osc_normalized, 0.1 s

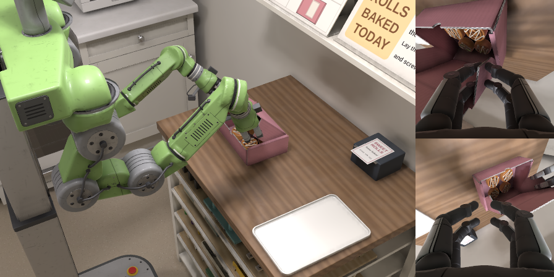R 540 -138 1056, 44 31 -84, 17 89 42, 21, tips 18 -18 146, 18 18 147, -18 18 147, -18 -18 146. L 612 105 985, 64 -44 -63, 31 90 -31, 0, tips 18 7 147, 18 -9 147, -18 -9 147, -18 7 145. Base. Camera -59 -1092 1973, 33 69 -65, 89 -45 -3

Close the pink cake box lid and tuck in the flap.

[-0.012, 0.099, 0.085, 0.039, 0.020, -0.233, 0.67, 0.000, 0.000, 0.000, 0.000, 0.000, 0.000, 0.000, 0.000, 0.000, 0.000, 0.000, 0.000, 0.000, 0.000, 0.000, 0.000, 0.000, 0.000, 0.99, 0.000, 0.000, 0.000, 0.000, 0.000, 0.000, 0.000, 0.000, 0.000, 0.000, 0.000, 0.000, 0.000, 0.000, 0.000]
